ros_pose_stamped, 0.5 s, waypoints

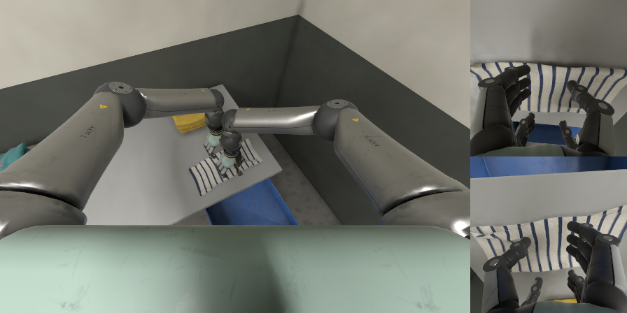R 472 19 859, 0 2 -100, -47 88 2, 59, tips 0 -39 145, 23 38 146, 0 38 147, -23 38 147. L 573 82 859, -3 1 -100, 48 -88 -3, 60, tips 0 40 145, 23 -38 147, 0 -38 147, -23 -38 147. Base. Head 0 60. Camera 123 1 1585, 49 0 -87, 0 -100 0
right_pose: {position: {x: 0.4719, y: 0.0195, z: 0.8588}, orientation: {x: -0.243, y: 0.970, z: 0.010, w: 0.003}}
right_gripper: {position: 0.0594}
right_thumb: {thumb_x: 0.0000, thumb_y: -0.0391, thumb_z: 0.1448}
right_index: {index_x: 0.0230, index_y: 0.0380, index_z: 0.1465}
right_middle: {middle_x: 0.0000, middle_y: 0.0381, middle_z: 0.1467}
right_ring: {ring_x: -0.0230, ring_y: 0.0381, ring_z: 0.1467}
left_pose: {position: {x: 0.5731, y: 0.0816, z: 0.8593}, orientation: {x: -0.968, y: -0.249, z: 0.014, w: 0.010}}
left_gripper: {position: 0.0598}
left_thumb: {thumb_x: 0.0000, thumb_y: 0.0399, thumb_z: 0.1451}
left_index: {index_x: 0.0230, index_y: -0.0378, index_z: 0.1467}
left_middle: {middle_x: 0.0000, middle_y: -0.0375, middle_z: 0.1468}
left_ring: {ring_x: -0.0230, ring_y: -0.0379, ring_z: 0.1470}
base: {forward: 0.0000, left: 0.0000, turn_left: 0.000}
head: {pan: 0.001, tilt: 1.050}

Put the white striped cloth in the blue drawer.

right_pose: {position: {x: 0.4732, y: 0.0211, z: 0.8206}, orientation: {x: -0.235, y: 0.972, z: 0.009, w: 0.006}}
right_gripper: {position: 0.0592}
right_thumb: {thumb_x: 0.0000, thumb_y: -0.0394, thumb_z: 0.1448}
right_index: {index_x: 0.0230, index_y: 0.0374, index_z: 0.1465}
right_ring: {ring_x: -0.0230, ring_y: 0.0378, ring_z: 0.1467}
left_pose: {position: {x: 0.5744, y: 0.0810, z: 0.8199}, orientation: {x: -0.971, y: -0.240, z: 0.010, w: 0.009}}
left_gripper: {position: 0.0591}
left_thumb: {thumb_x: 0.0000, thumb_y: 0.0393, thumb_z: 0.1452}
left_index: {index_x: 0.0230, index_y: -0.0375, index_z: 0.1467}
left_middle: {middle_x: 0.0000, middle_y: -0.0372, middle_z: 0.1467}
left_ring: {ring_x: -0.0230, ring_y: -0.0375, ring_z: 0.1469}
head: {pan: 0.002, tilt: 1.047}
